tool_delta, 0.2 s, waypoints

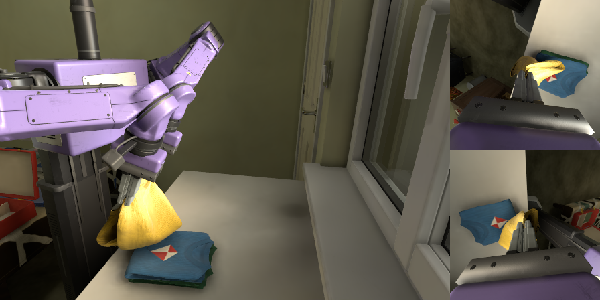R -201 282 507, -36 93 11, -93 -37 6, 4. L -193 282 634, -37 93 -6, 93 37 -6, 5. Base. Camera 1258, 0 33 94, 100 -1 0

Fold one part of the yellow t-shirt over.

R484507478507500499497 L512494475492499501495 B500500500
